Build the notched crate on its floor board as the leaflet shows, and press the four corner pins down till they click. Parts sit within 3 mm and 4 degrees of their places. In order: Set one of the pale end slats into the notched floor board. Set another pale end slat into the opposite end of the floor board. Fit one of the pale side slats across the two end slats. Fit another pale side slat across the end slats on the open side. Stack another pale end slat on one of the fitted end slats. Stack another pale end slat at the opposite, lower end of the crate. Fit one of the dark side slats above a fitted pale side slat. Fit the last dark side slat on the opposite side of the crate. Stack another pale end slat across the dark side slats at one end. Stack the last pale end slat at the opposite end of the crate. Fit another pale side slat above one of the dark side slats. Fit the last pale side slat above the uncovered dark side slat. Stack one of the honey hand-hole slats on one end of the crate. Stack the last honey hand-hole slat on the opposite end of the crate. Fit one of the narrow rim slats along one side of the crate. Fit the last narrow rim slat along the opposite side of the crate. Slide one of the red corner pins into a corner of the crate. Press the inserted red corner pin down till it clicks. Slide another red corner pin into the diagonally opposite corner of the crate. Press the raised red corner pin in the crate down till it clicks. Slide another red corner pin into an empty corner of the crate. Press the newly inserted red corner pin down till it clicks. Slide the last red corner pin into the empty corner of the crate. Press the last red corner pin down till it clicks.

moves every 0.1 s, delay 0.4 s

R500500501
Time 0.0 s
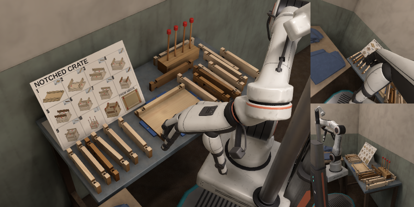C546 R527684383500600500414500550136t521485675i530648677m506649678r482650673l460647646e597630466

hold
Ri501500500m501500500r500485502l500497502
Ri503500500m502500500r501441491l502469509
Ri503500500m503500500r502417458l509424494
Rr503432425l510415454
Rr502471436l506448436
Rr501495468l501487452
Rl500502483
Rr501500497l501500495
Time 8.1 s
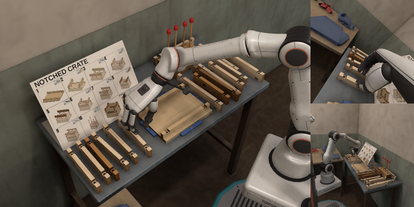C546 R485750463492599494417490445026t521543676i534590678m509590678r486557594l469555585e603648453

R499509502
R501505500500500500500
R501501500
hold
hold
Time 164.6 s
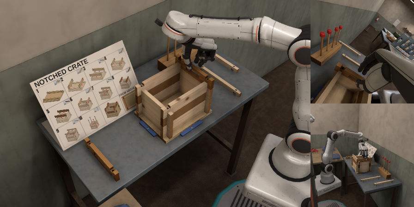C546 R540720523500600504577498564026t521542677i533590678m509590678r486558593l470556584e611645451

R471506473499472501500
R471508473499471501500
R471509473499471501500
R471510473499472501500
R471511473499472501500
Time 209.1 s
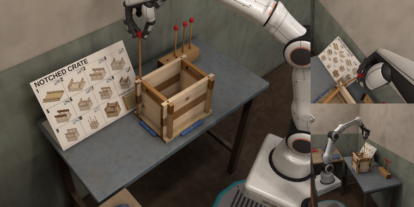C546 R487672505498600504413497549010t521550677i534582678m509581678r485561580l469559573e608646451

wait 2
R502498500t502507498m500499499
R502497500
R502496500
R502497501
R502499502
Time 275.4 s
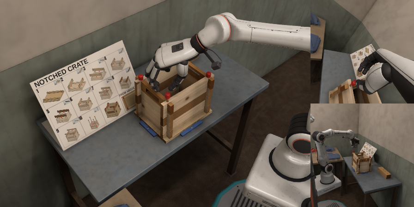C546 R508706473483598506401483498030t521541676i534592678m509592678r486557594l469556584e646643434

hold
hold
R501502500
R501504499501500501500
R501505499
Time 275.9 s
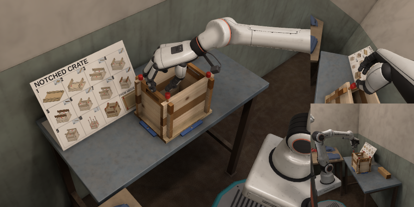C546 R506707473479598507402479498030t521541676i534592678m509592678r486557594l470555584e647643434

R502504500
R501505500
R501506500
R501506500
R501506500t500499501
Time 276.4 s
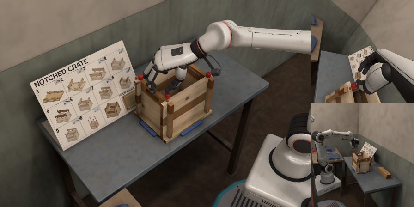C546 R506709473478597507402478498030t521541676i534592678m509592678r486557594l470555584e647643434

R500507499
R500508499
R501508500
R501509500t501497501
R501508500
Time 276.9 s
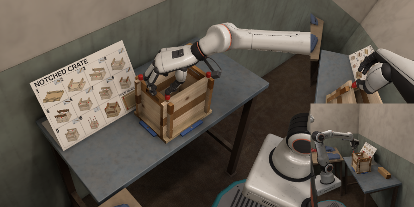C546 R507711473478597507402478498029t521542676i534592678m509592678r486557594l470555584e647643434

R500508499t501496501
R500509499t501495501
R500511500t501494501
R500510500
R500511500t501493501
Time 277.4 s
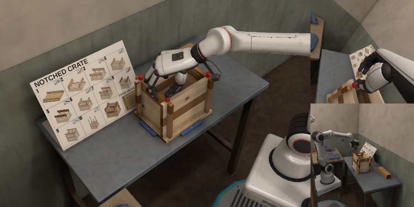C546 R507713473478597508402478498028t521544676i534592678m509592678r486557594l470555584e647643434

R500513500t502492502
R500515500
R500517499t502489503
R500519499
R499500500t502485504
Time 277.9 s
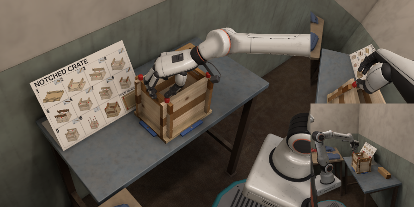C546 R507715473478597508402478498027t521544675i534592678m509592678r486557594l470555584e647643434

Rt502483504
R499502500t501486503
hold
hold
Rt500493501
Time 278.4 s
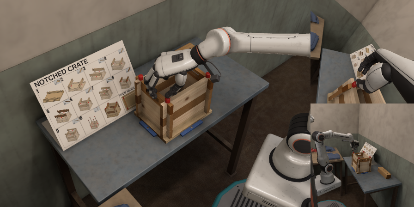C546 R507715473479598507402479498027t522544676i534592678m509592678r486557594l470555584e647643434

R501500499
R501491499t500494500
R501478500t500492499i500504500m500505500
R502465500i500510500m500510500
R505460499t499496499i500512500m500512500
R509457498
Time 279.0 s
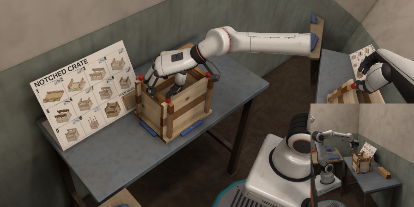C546 R507714473479597507402479498035t522536678i534592678m509592678r486557594l470555584e647643434

R512458497
R513463497
R511472498
R508481499
R505490499
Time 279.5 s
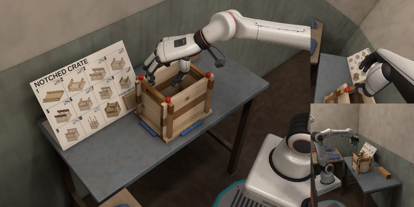C546 R508697472478597507402478498055t521528677i534604678m509605678r486557594l470555584e650644433

R503495500
hold
hold
hold
hold
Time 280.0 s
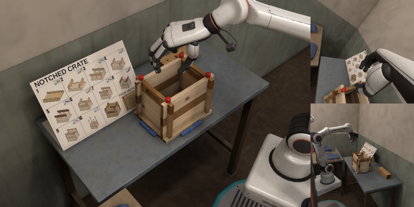C546 R513683471478597507402478498056t521528677i534605678m509605678r486557594l470555584e653645431

hold
hold
hold
hold
hold
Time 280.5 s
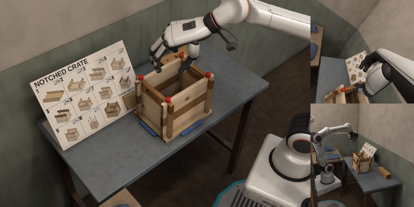C546 R513683471478597507402478498056t521528677i534605678m509605678r486557594l470555584e653645431

hold
hold
hold
hold
hold
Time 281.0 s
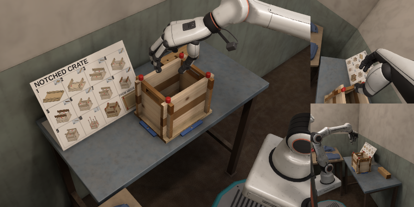C546 R513683471478597507402478498056t521528677i534605678m509605678r486557594l470555584e653645431

done
